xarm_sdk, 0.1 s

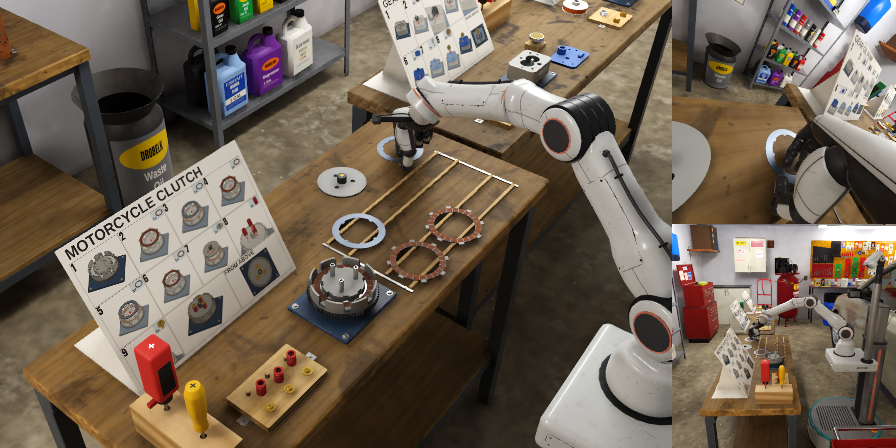R 798 -314 -2, 1 0 -100, 67 -74 0, 6, tips 24 46 155, 25 86 156, 9 62 105, -14 57 93, -30 55 84. Base. Camera -9 1026 1108, 46 -61 -65, -80 -61 0
arm.set_servo_cartesian([797.9, -314.1, -2.3, 179.8, -0.5, 42.3])
arm.set_gripper_position(38)
arm.move_thumb(24.1, 46.3, 154.9)
arm.move_index(25.2, 85.6, 156.2)
arm.move_middle(8.8, 61.6, 105.1)
arm.move_ring(-13.7, 56.8, 93.3)
arm.move_little(-30.4, 55.2, 84.4)
base.move(0.0, 0.0, 0.0)

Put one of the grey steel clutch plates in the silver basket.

arm.set_servo_cartesian([797.0, -313.5, -4.4, 180.0, -0.4, 42.3])
arm.set_gripper_position(13)
arm.move_thumb(24.1, 49.3, 154.9)
arm.move_index(25.2, 81.6, 157.2)
arm.move_middle(8.7, 61.9, 105.3)
arm.move_ring(-13.7, 56.8, 93.5)
arm.move_little(-29.7, 54.7, 83.5)
base.move(0.1, -0.1, 0.0)
